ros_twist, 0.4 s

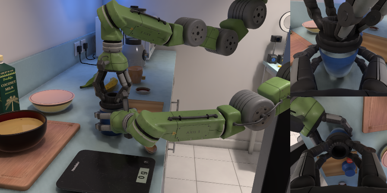R 650 3 126, 0 0 -100, 87 -49 0, 30, tips 19 -22 146, 18 24 146, -18 27 146, -18 -26 146. L 649 2 52, 25 -93 -28, -97 -26 0, 76, tips 18 46 146, 18 -46 146, -18 -47 147, -18 47 146. Base. Camera 745 842 437, -22 -91 -34, -97 22 4

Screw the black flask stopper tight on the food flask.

right_twist: {linear: {x: -0.001, y: 0.001, z: -0.001}, angular: {x: -0.01, y: -0.01, z: -1.92}}
right_gripper: {position: 0.016}
right_thumb: {thumb_x: 0.000, thumb_y: 0.000, thumb_z: 0.000}
right_index: {index_x: 0.000, index_y: 0.000, index_z: 0.000}
right_middle: {middle_x: 0.000, middle_y: 0.000, middle_z: 0.000}
right_ring: {ring_x: 0.000, ring_y: 0.000, ring_z: 0.000}
left_twist: {linear: {x: 0.000, y: 0.001, z: 0.000}, angular: {x: 0.00, y: 0.00, z: 0.00}}
left_gripper: {position: 0.061}
left_thumb: {thumb_x: 0.000, thumb_y: 0.000, thumb_z: 0.000}
left_index: {index_x: 0.000, index_y: 0.000, index_z: 0.000}
left_middle: {middle_x: 0.000, middle_y: 0.000, middle_z: 0.000}
left_ring: {ring_x: 0.000, ring_y: 0.000, ring_z: 0.000}
cmd_vel: {linear: {x: 0.000, y: 0.000}, angular: {z: 0.000}}
